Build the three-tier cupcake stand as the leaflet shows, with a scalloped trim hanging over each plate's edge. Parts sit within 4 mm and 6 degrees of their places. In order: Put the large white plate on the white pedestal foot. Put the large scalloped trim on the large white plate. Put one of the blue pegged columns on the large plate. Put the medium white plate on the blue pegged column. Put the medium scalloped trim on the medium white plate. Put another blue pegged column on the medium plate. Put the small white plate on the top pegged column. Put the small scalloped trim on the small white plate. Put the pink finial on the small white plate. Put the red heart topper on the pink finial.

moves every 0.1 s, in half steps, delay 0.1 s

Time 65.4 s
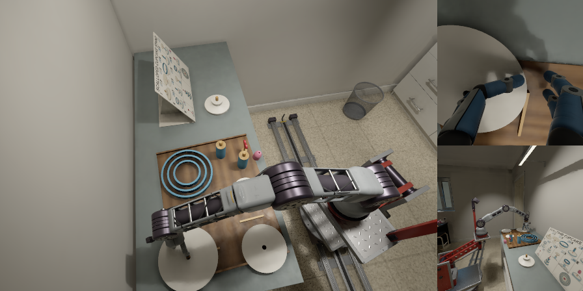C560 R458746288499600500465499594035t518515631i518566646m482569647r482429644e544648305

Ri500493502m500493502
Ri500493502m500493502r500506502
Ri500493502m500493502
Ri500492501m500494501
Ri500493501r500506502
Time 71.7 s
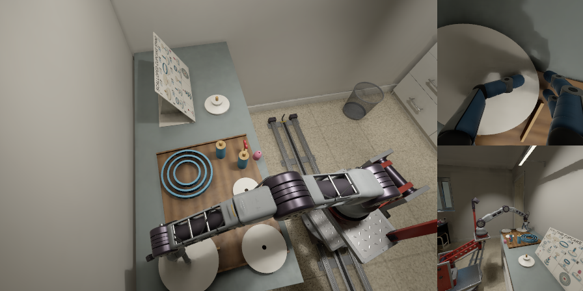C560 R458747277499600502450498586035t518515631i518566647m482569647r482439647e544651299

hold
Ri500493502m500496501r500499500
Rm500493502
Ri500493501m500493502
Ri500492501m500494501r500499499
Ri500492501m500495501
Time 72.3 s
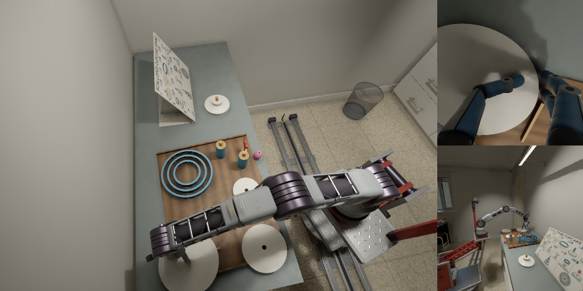C560 R458747277499600502450498586029t518515631i518560648m482564648r482439647e544651299

Ri500493501r500500499
Ri500494500m500496500
Rr500501500
Ri500494500r500502501
Ri500493500m500497500
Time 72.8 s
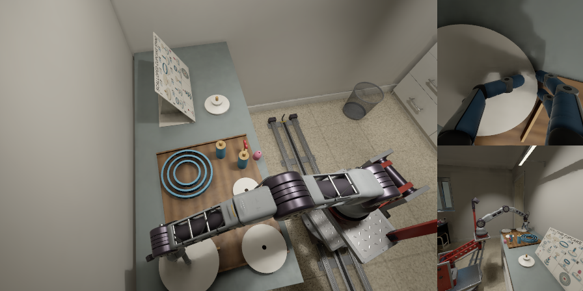C560 R458747277499600502450498586021t518515631i518551649m482558649r482438646e544651299

Ri500493500m500497500
Rm500497500r500503502
R500498500m500497500
R500482500m500497500r500505502
R500464500
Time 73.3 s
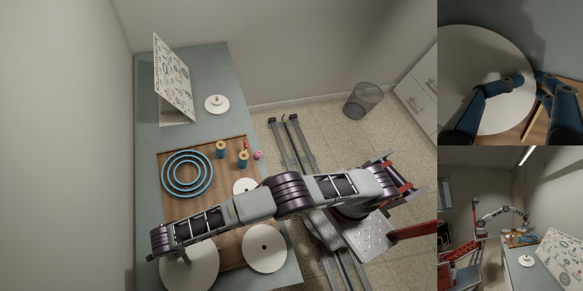C560 R458746277499600502450498586018t518515631i518548648m482555649r482436646e544651299

R500454500
R500460500
R500476500
R500490500
hold
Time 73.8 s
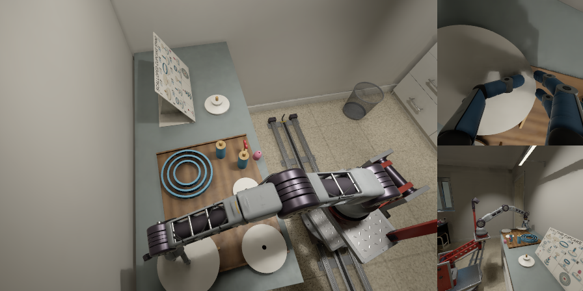C560 R458738277499600502450498586017t518515631i518548648m482554648r482435647e546647299

hold
R504496510500508500500
R509492524500518500500
R513488540499528501500
R517486547499534501500
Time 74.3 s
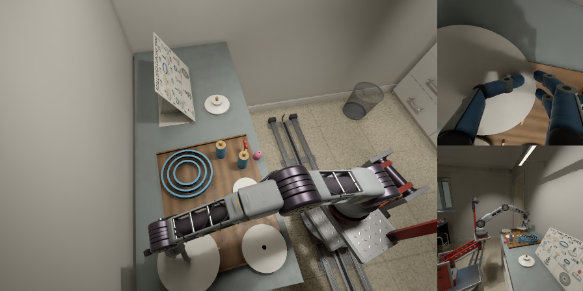C560 R460737281499600502457498590017t518515631i518548648m482554648r482435647e547645300

R520484553500536500500
R520484556499538499500
R520484556499540499500
R520484559500540500500
R521488557500538500500
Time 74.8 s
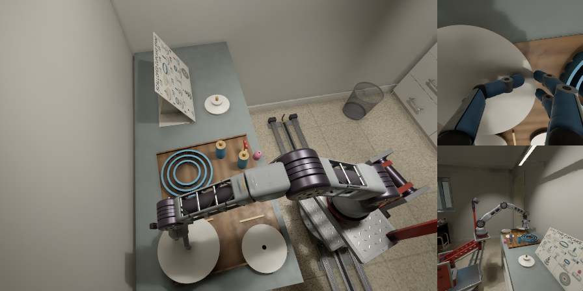C560 R464733293499600501486499599017t518515631i518548648m482554648r482435647e551637308

R521492560500538500500
R522496561500538500500
R521500563500540500500
R522502564500540500500
R524504566500538500500
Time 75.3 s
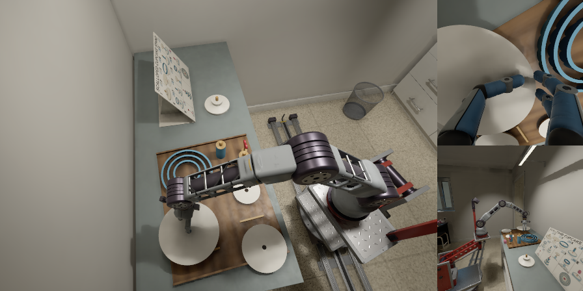C560 R470731308499600501520499598017t518515631i518548648m482554648r482435647e555630316

R525506567500538500500
R524508566500538500500
R522510561500540500500
R520506559500540500500
R518506554501538501500
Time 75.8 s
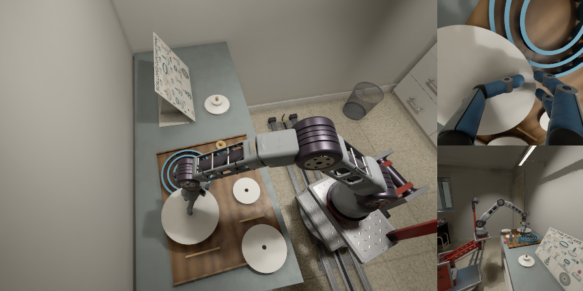C560 R476733326499600501556500583017t518515631i518548648m482554648r482435647e559626324

R519508551501538501500
R519506549500538500500
R517506547499538501500
R516506543500540503500
R516506543501540501500
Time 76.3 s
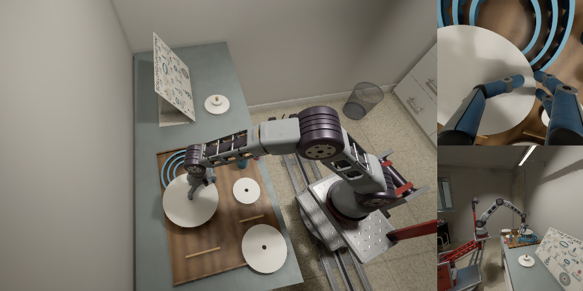C560 R481735339498600501580501559017t518515631i518548648m482554648r482435647e561624330

R516506543500538500500
R514506544500538500500
R516506543500538500500
R516506543501540501500
R516504546501540501500
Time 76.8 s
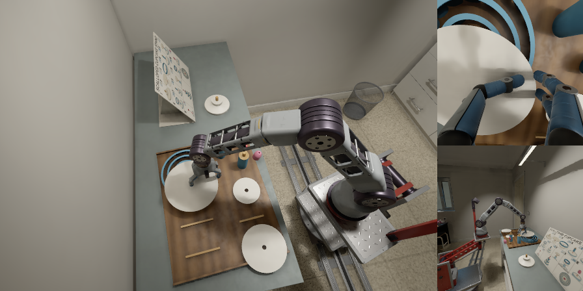C560 R484737349498600502595501532017t518515631i518548648m482554648r482435647e563623335

R516506548501538501500
R517512544500530500500
R516520537500522500500
R508526523
R503526509
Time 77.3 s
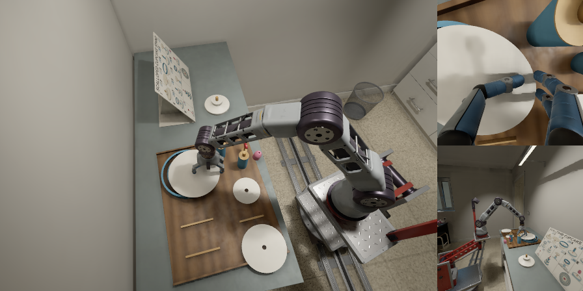C560 R489740361498600502600502501017t518515631i518548648m482554648r482435647e564623341

R500516500500500500500
hold
hold
Ri500507499m500503500r500502500
hold
Ri500507499
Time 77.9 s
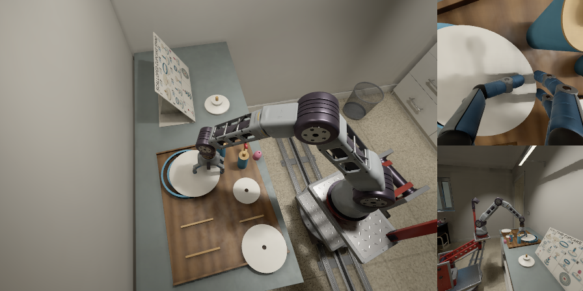C560 R489743362498600503600502501018t518515631i518549648m482555648r482435647e563624342

Ri500505499m500502500r500503500
Ri500502500r500503500
Rm500502500r500503500
Ri500500501r500504500
Ri500500501m500499501
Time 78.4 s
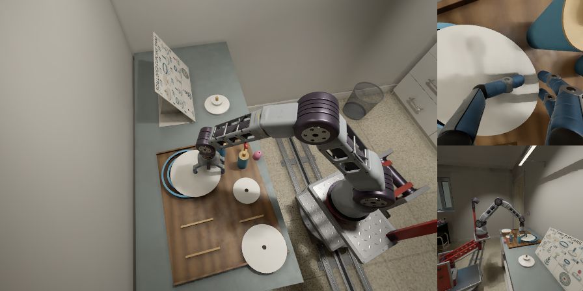C560 R489743361498600503600502501025t518515631i518556647m482559648r482439647e563624341

Ri500501500
Ri500502500
Rm500498501r500500501
hold
Rt500501498i500504500m500501501r500499501
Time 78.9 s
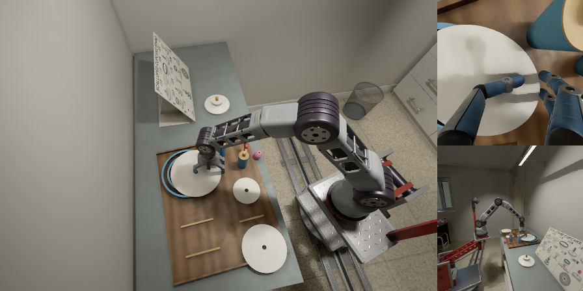C560 R489743361498600503600502501027t518515631i518558648m482560649r482440647e563624342

R500488500m500503500
R500476500i500504501m500505500r500499500
R500470500i500504500m500507498
R500476500i500504499r500500499
R500484500m500504498
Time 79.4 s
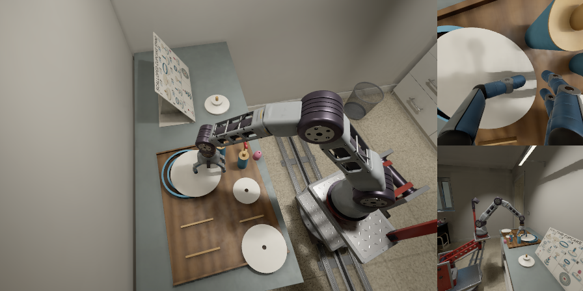C560 R489738361498600503600502501031t518516629i518563648m482566649r482439647e565622341

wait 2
Rm500501499
Ri500496500m500498499r500509500
Ri500485503m500487503r500515502
Ri500485502m500485503r500515501
Ri500485502m500485503r500515501
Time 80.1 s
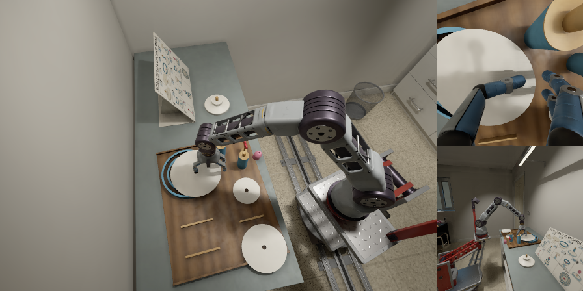C560 R489737361498600503600502501029t518516629i518561648m482565647r482446647e565622341

Ri500488501m500487502r500515500
Ri500490500m500489500r500515499
Ri500492499m500492500r500515498
Ri500494499m500494499r500514498
Ri500495499m500495499r500514497
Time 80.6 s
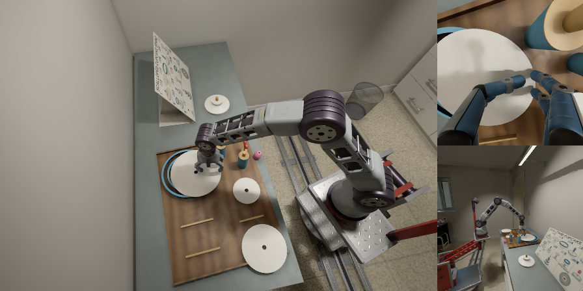C560 R489737361498600503600502501010t518516629i518542649m482545650r482468647e565622341

Ri500495498m500495498r500514496
Rt500501497m500495499r500514496
Rt500500498i500497498m500495498r500513495
Rm500495498r500513494
Rt500499498r500513494
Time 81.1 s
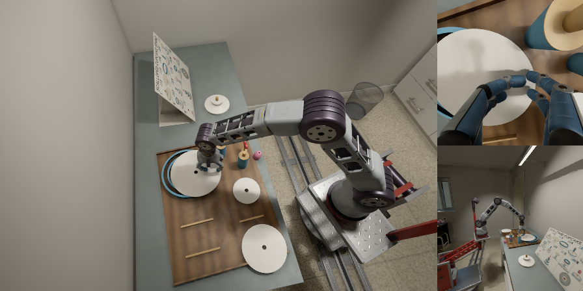C560 R489737361498600503600502501003t518516627i518535647m482538648r482488642e565622341

Rr500512493
R500498500t500501497r500512493e501502499
Rt500501496r500511492e504504499
Rt500502496r500511492e506508497
Rt500502496r500508492e507510496
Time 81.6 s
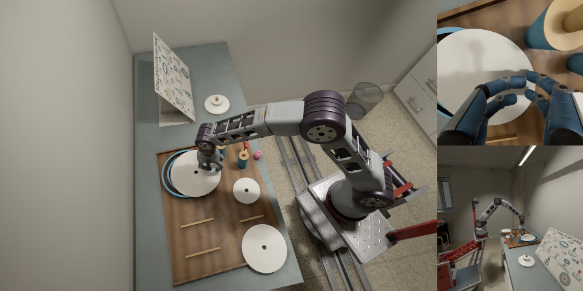C560 R489737361498600503600502501002t518516624i518534646m482534646r482506632e566622341

Rr500505495e507512496
Re509514495
R500498500e510516493
Rt500500501e510520493
Rt500499502e513522493
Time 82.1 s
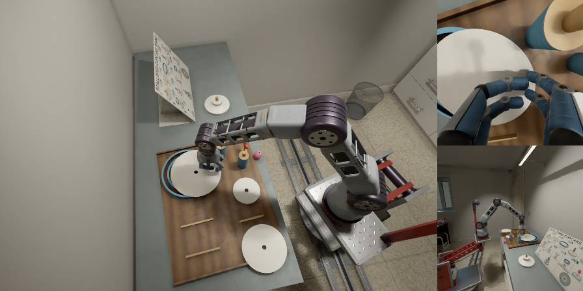C560 R489737361498600503600502501000t518519620i518534646m482534646r482514625e568625339

Rt500499502e513524493
Rt500499502e513526493
R499498501e513526493
Rt500500501e513528493
Re513528493
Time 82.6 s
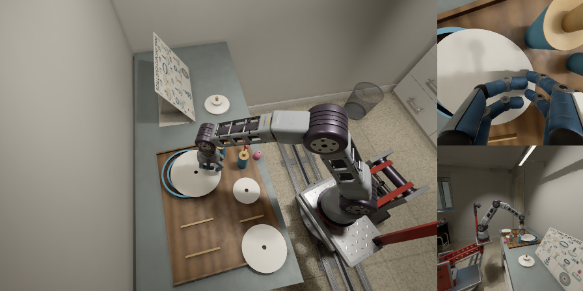C560 R489737361498600503600502501001t518518622i518534646m482534646r482514625e571631337

Re513530493
Re513532493
Re513534493
Re511534495
Re511534495
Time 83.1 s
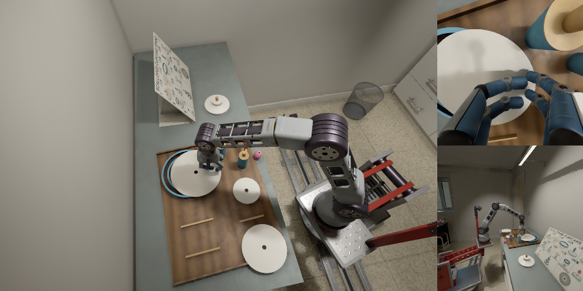C560 R489737361498600503600502501001t518518623i518534646m482534646r482514625e574639336

Re511534495
Re510536496
Re510536496
R500502500e509534497
Re506528497
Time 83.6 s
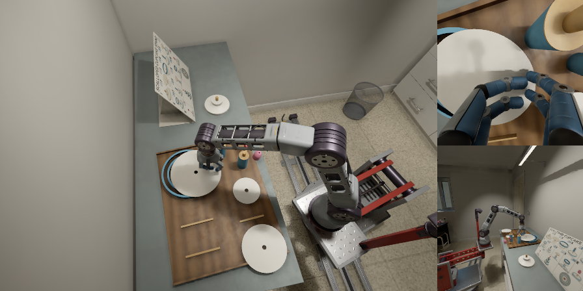C560 R489737361498600503600502501001t518518623i518534646m482534646r482514625e577648335

Re504522499
Re503518500
hold
Re501510499
R500502500
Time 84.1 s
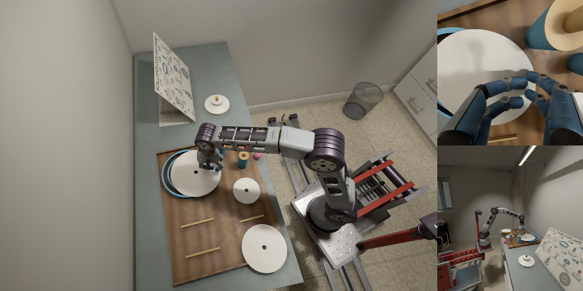C560 R489737361498600503600502501001t518518623i518534646m482534646r482514625e578654334

hold
hold
hold
R506488497500500508500
R514474495500500517500
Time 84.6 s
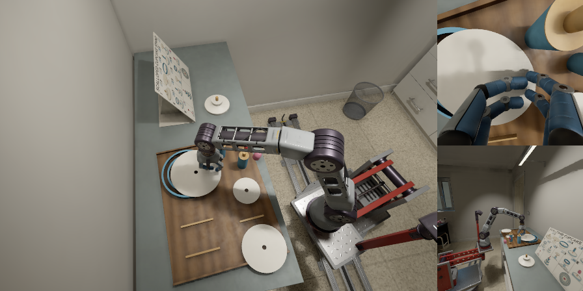C560 R489737361498600503600502501001t518518623i518534646m482534646r482514625e578654334

R524462494499500525500
R528466492498502530500
R533480491498502535500
R533502488498500535500
R533514488498500535500
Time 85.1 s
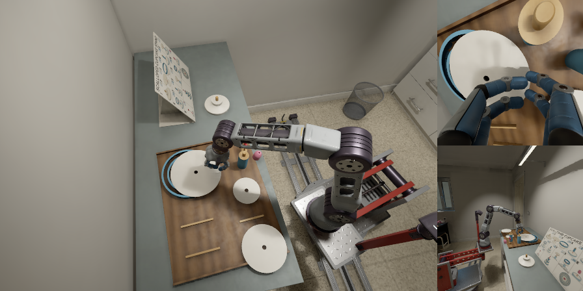C560 R494730360476597502597524500001t518518623i518534646m482534646r482514625e595646330

R530516491498500535500
R526514492498500535500
R523516492499500531500
R518526496501502521500
R511536497500502511500
